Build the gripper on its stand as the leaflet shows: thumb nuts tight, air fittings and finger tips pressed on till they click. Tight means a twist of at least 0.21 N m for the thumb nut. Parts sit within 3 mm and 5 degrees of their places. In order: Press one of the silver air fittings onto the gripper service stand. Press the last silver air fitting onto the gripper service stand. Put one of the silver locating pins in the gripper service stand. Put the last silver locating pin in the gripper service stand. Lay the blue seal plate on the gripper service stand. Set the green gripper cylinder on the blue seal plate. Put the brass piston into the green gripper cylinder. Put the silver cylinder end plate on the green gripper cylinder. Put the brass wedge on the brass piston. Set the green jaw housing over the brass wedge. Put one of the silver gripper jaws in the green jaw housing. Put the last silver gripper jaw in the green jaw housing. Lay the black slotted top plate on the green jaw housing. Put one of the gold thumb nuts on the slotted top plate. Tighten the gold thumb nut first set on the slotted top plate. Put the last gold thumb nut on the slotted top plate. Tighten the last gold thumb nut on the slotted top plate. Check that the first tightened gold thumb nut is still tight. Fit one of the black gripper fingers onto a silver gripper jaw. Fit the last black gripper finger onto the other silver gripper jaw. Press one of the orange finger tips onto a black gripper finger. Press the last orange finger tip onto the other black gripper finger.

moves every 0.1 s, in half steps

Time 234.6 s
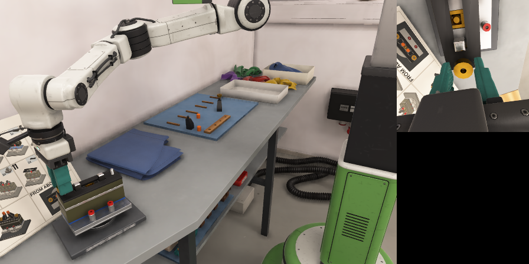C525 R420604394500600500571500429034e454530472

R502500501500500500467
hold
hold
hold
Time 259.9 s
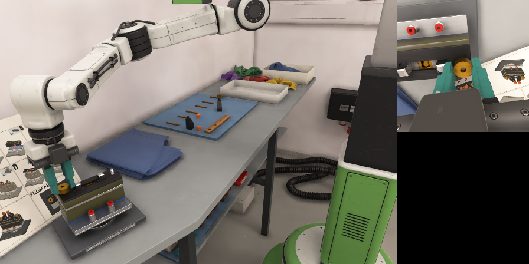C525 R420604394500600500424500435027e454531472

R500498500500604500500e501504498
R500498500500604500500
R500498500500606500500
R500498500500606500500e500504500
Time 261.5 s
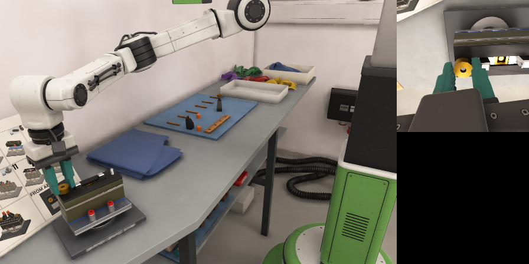C525 R420604394501600500572500570027e457540472

R500498500502604501500
R500498500502604501500e505512497
R500498500499580502500
R498498499499540502500
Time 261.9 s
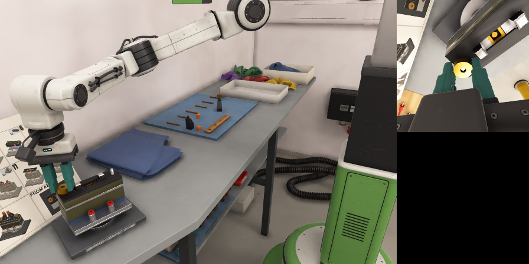C525 R420604394500600500599500513027e458542472

R498498499500512500500
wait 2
R500498500500498500515
R500498500500498500506
hold
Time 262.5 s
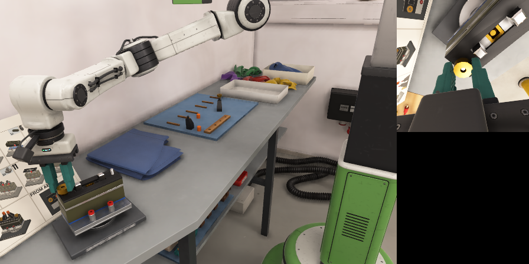C525 R420604394501600500599499511027e458543472

hold
R500500500500500500500
hold
hold
hold
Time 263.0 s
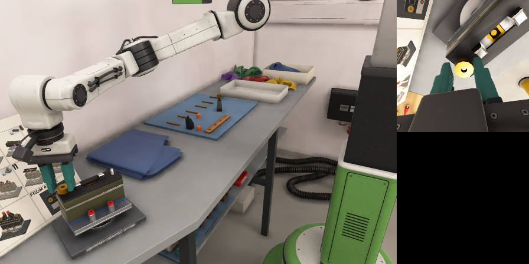C525 R420604394500600500599500511033e458543472

R500498500500476500500
R500498500500436500500e495486503
R500498500500408500500
R502498501500398500500
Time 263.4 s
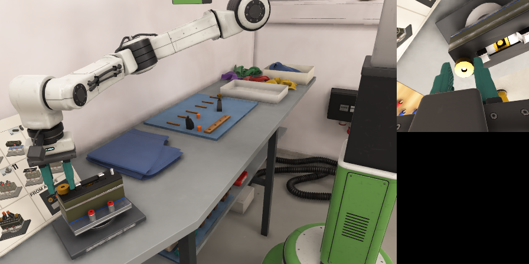C525 R420604394500600500587500549033e457541472

R502498501500396500500e495486503
R500498500498396499500
R500500500498396499500e494484500
R502500501500396500500
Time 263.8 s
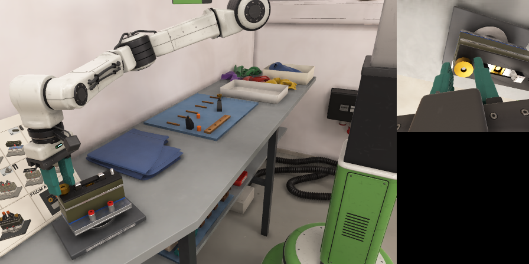C525 R420604394501600500529500596033e456538472

R500498500500396500500
R500500500500396500500e498488501
R500500500500396500500
R500498500500396500500
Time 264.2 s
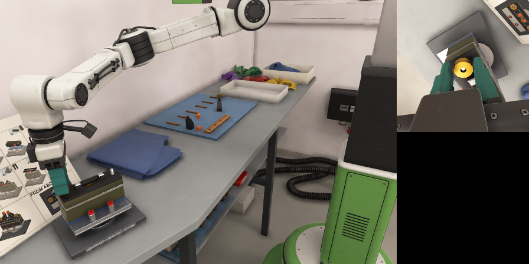C525 R420604394500600500454500589033e455536472

R500500500500396500500e497488497
R500498500500396500500
R500498500500396500500
R502500501500396500500e498492499
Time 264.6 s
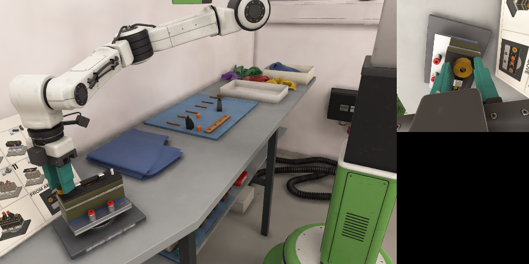C525 R420604394500600500405500532033e455534472

R500500500500396500500
R500498500500396500500e498488499
R500498500500396500500
R500498500500396500500
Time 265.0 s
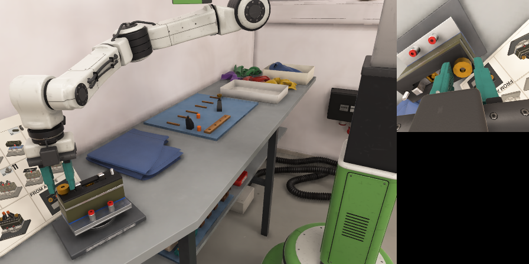C525 R420604394500600500410500457033e455532472

R500500500498396499500e498492501
R502500501498396499500
R499498502500396500500
R500500500500396500500e499492496
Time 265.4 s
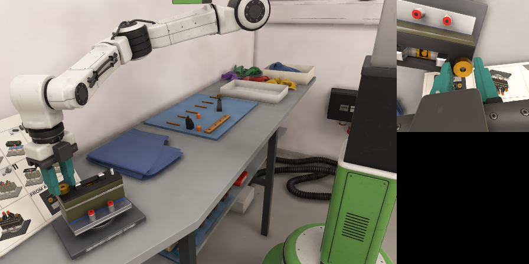C525 R420604394500600500465500406033e454531472

R500500500500396500500
R500498500500396500500
R502500501500396500500e499492498
R500500500498396499500
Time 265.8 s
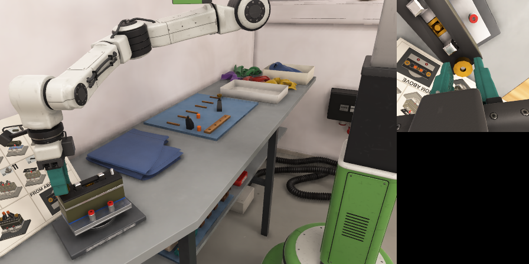C525 R420604394500600500540500408033e454529472

R500498500498418499500
R500498500500460500500
hold
hold
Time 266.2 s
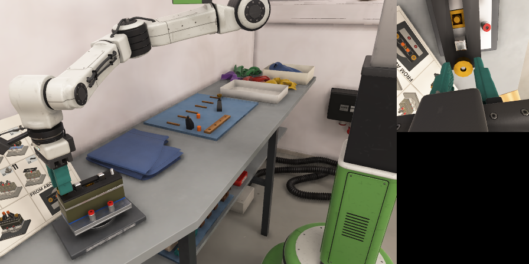C525 R420604394501600500571500429033e454529472

R500500500500500500467
hold
hold
hold
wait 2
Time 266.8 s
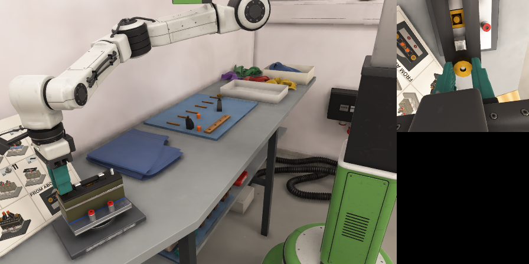C525 R420604394501600500571500429026e454529472

hold
hold
R500498500500524500500
R500498500500568500500e499496502
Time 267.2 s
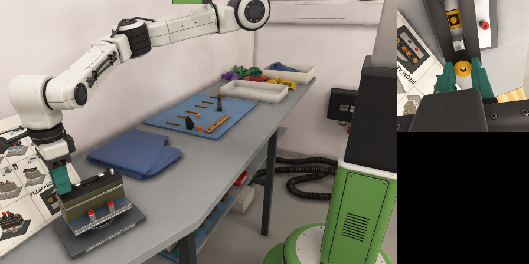C525 R420604394501600500561500420026e454529472

R500500500499598502500
R500500500500608500500
R500500500500610500500e501508502
R500500500500610500500
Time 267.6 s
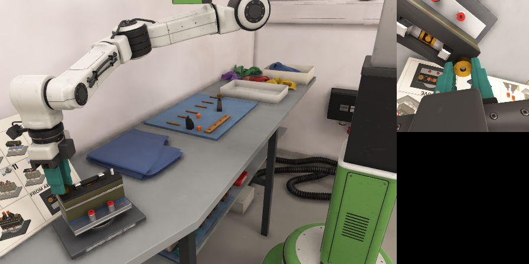C525 R420604394500600500486500401026e454530472

R500500500500608500500e500502500
R500498500502608501500
R500500500502610501500
R501500498500610500500e502508501
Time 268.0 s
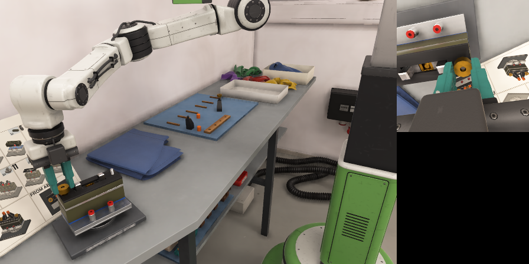C525 R420604395500600500419500442026e454531472

R501500498500610500500
R501498498500610500500e501504498
R501498498500610500500
R499498498500610500500
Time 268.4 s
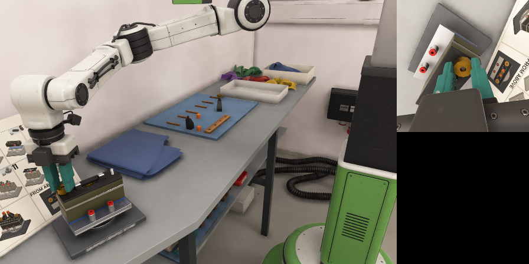C525 R420604395500600500402500519026e455533472

R499498498500610500500e502506499
R499498498500610500500
R499498498499608502500
R499498498499610502500e502508501
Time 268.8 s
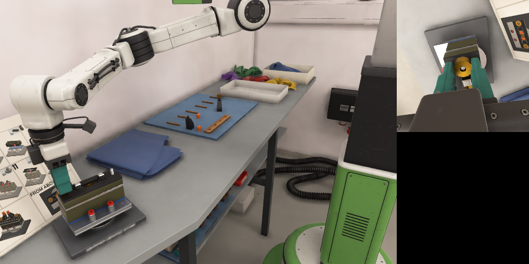C525 R421604395501600500445500583026e455535472

R498498499499586502500
R498498499500544500500
hold
hold
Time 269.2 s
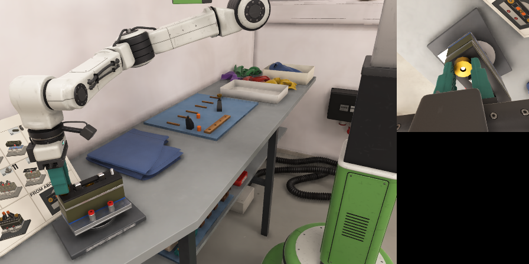C525 R421604394501600500471500596026e455536472

R498498499499540502500
R498498499499572502500
R498498499499556502500e500502500
hold
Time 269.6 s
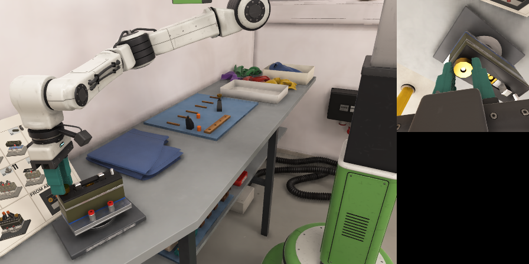C525 R420604394500600500505500600027e456537472

hold
hold
R500500500500526500500
R500500500500550500500
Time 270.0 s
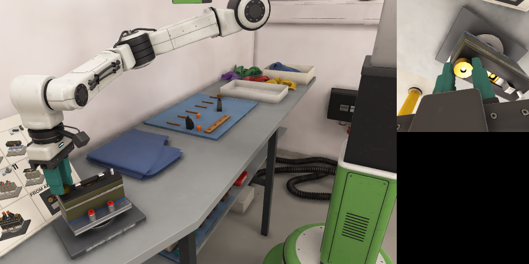C525 R420604394500600500517500599028e456537472

R502500501500560500500
R501500498500556500500
R500500500500536500500e500500500
hold
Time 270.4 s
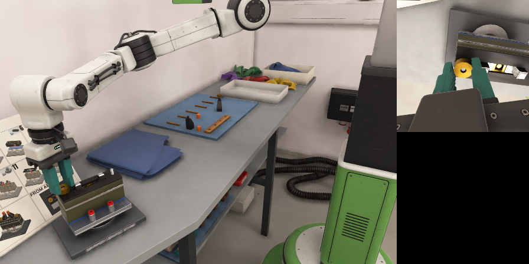C525 R420604395500600500548500588027e456539472

hold
hold
R501498498498500499515
R501498498500500500507
hold
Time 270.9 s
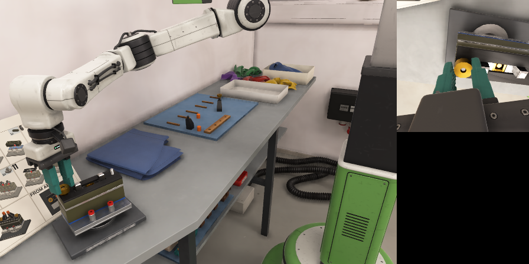C525 R420604395500600500548500588026e456538472

hold
hold
hold
R502500501500480500500
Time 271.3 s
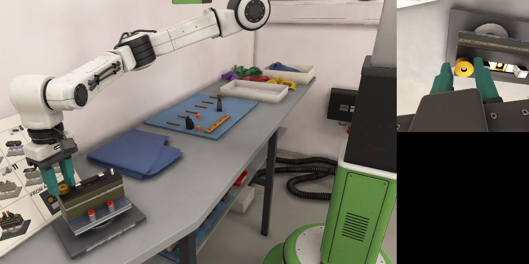C525 R420604394500600500546500589033e456538472

R502500501498446499500
R500500500498422499500
R498498501500412500500e496486499
R500498500500412500500
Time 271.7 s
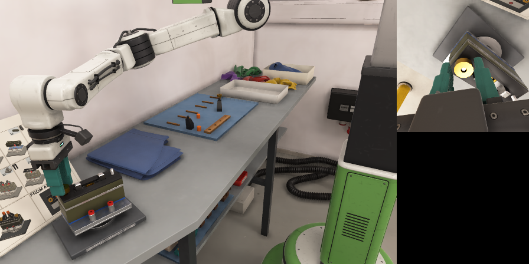C525 R420604394500600500491500600033e456537472

R502498501500412500500
R502502501500412500500e496488499
R500500500500412500500
R500500500500432500500
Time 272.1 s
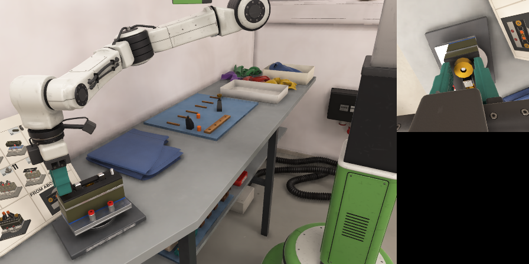C525 R420604394500600500434500575033e455535472

R500504500500466500500
R500508500
R499510502
R500508500
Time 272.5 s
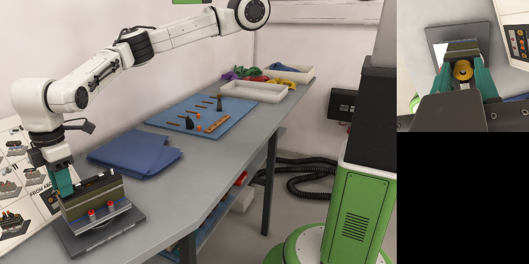C525 R420606394500600500428500569033e455535472

hold
hold
R502498501500500500467
hold
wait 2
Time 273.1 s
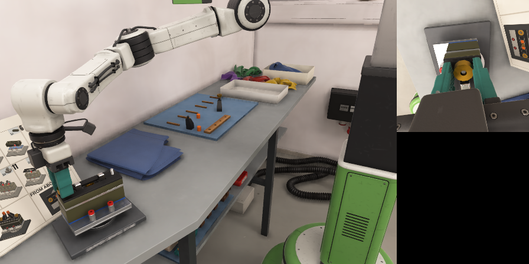C525 R420606394500600500428500569027e455536472

hold
hold
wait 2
R500500500500506500500
R500500500500510500500
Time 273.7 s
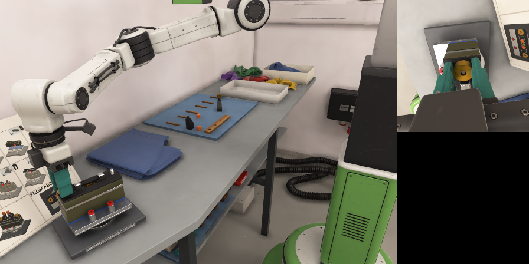C525 R420606394500600500429500571027e455536472

R500500500500510500500
hold
hold
R500500500500508500500
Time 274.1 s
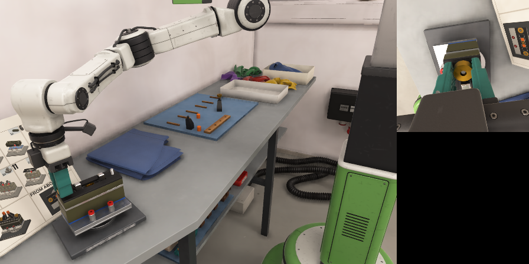C525 R420606394500600500431500573027e456536472

R500500500500514500500
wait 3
R500500500500502500515
R500500500500502500509
hold
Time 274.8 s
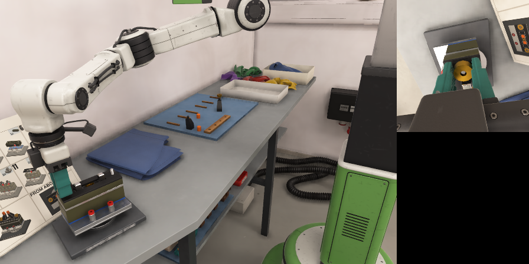C525 R420606394500600500435500576027e456536472

hold
hold
hold
R502498501
hold
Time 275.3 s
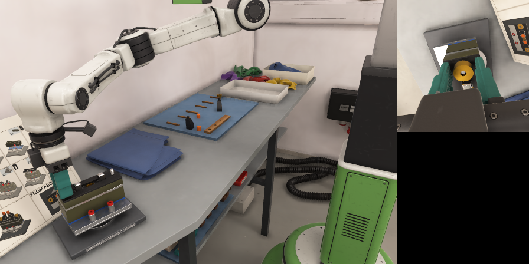C525 R420606394500600500435500576036e456536472

R500492500
R500480500
R502464509e489478516
R506452522e484476535
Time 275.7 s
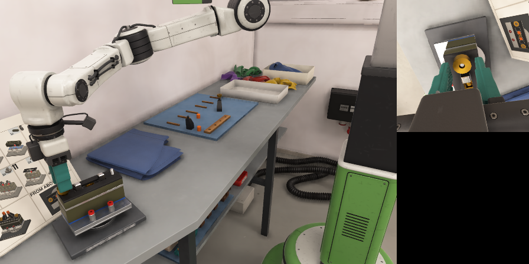C525 R420601396500600500436500577036e455534473

R516456548e478480564
R526472578
R532490600
R535500607e492512620
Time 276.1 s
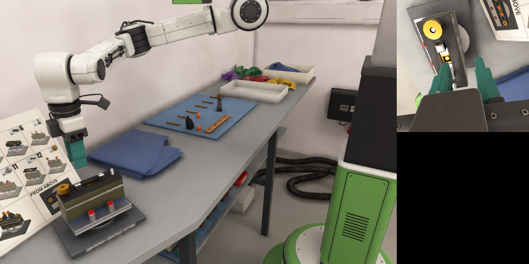C525 R426596413500600500436500577036e450533492

R534504609e499508616
R536506610e508510614
R536508610501500498506e515512610
R536508610e523514610
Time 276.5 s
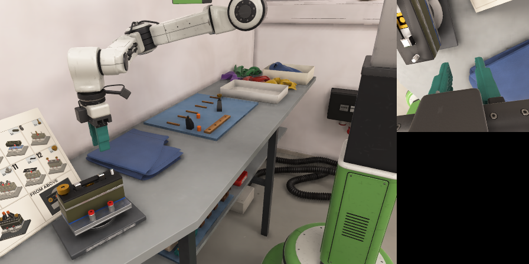C525 R433597436500600500436500577036e452535517

R536506610e530512608
R536506610e535504605
R535506607e542502603
R535508607e549502601
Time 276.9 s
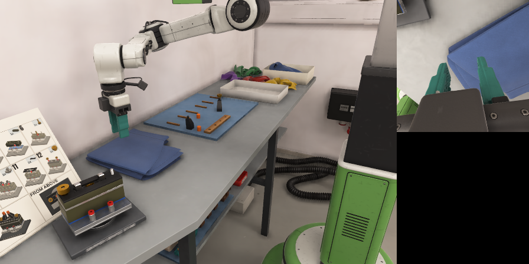C525 R441598459500600499436500577042e460536540

R536508610e557500601
R536506610e565498597
R535504607e571494594
R535506607e579492590
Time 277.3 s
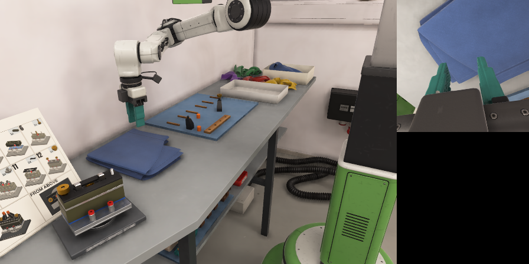C525 R449599482500600500436500577042e474536561

R535506607e586486588
R535504607e594488582
R535504607e598484575
R535506607500498500500e602480566
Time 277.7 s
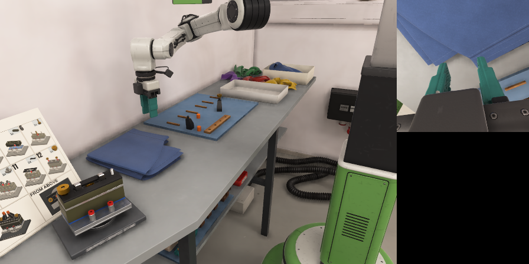C525 R456600505500600499435500576042e494533579

R537506608
R539506608
R539506606
R540506604
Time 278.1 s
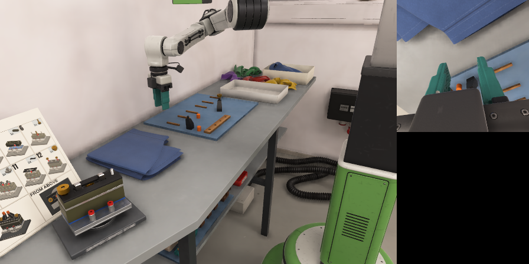C525 R464602528500600499435501576042e518529590

R542504603e608468524
R546506604e605460517
R548506603e604468508
R549506601e601474501
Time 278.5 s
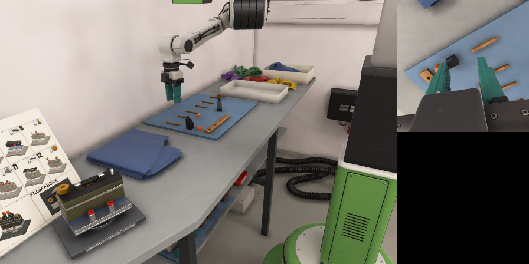C525 R474603550500600499435501576042e542522594

R549506601e592468496
R551508601e588472491
R551506601e578474488
R551504599e573474485
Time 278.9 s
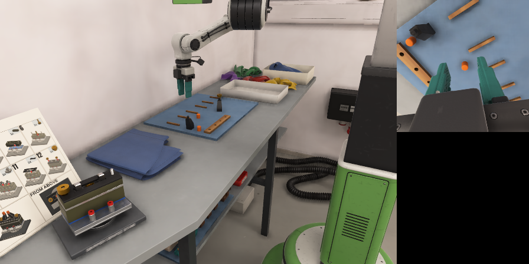C525 R485605571500600499435501576042e561516592

R553508600e563476482
R553506602
R551506601
R549506599
